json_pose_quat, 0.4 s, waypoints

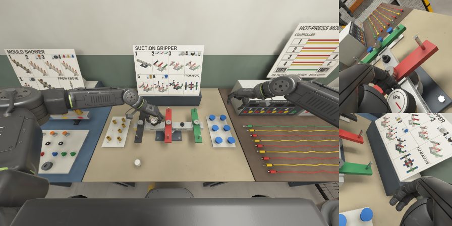R 508 -328 222, 0 0 -100, 77 64 0, 40, tips 13 13 105, 20 65 106, 5 65 105, -9 34 55, -18 33 50. L 475 83 128, 0 3 -100, -2 100 3, 40, tips 15 -13 105, 20 -66 105, 5 -66 105, -8 -33 49, -18 -34 45. Base. Head 0 52. Camera 129 -1 647, 61 0 -79, 0 -100 0
{"right": {"position": [0.508, -0.328, 0.222], "rotation": [0.003, -0.422, -0.906, -0.001], "gripper": 0.040, "thumb": [0.013, 0.013, 0.105], "index": [0.020, 0.065, 0.106], "middle": [0.005, 0.065, 0.105], "ring": [-0.009, 0.034, 0.055], "little": [-0.018, 0.033, 0.050]}, "left": {"position": [0.475, 0.083, 0.128], "rotation": [0.001, -0.009, 1.000, 0.013], "gripper": 0.040, "thumb": [0.015, -0.013, 0.105], "index": [0.020, -0.066, 0.105], "middle": [0.005, -0.066, 0.105], "ring": [-0.008, -0.033, 0.049], "little": [-0.018, -0.034, 0.045]}, "base": [0.000, 0.000, 0.000], "head": [-0.002, 0.909]}

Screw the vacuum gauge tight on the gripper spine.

{"right": {"position": [0.509, -0.329, 0.221], "index": [0.020, 0.066, 0.105], "little": [-0.017, 0.033, 0.050]}, "left": {"position": [0.471, 0.080, 0.129], "rotation": [-0.004, -0.396, 0.918, 0.006], "gripper": 0.044, "thumb": [0.015, -0.011, 0.105], "index": [0.020, -0.067, 0.105], "middle": [0.005, -0.068, 0.105], "ring": [-0.008, -0.033, 0.051], "little": [-0.017, -0.033, 0.047]}, "head": [0.001, 0.907]}
